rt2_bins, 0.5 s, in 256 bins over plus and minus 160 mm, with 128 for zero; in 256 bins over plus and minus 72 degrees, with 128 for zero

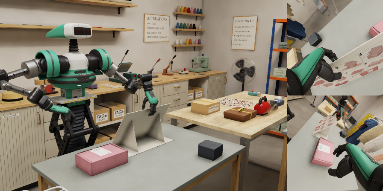R 403 -318 266, 5 16 -99, 30 94 17, 52, tips 15 13 125, 24 80 125, 6 80 125, -10 40 66, -22 39 59. L 444 254 244, -37 0 -93, -93 -1 37, 47, tips 15 -16 124, 24 -78 125, 7 -78 126, -10 -40 66, -21 -39 60. Base. Camera 1655 -1031 726, -68 70 -21, 72 70 1

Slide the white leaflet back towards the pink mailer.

0 128 128 128 128 128 128 117 128 128 128 128 128 128 128 128 128 128 128 128 128 128 128 144 128 153 128 128 128 130 128 128 128 128 128 128 128 128 128 128 128 128 128 128 128 128 128 128
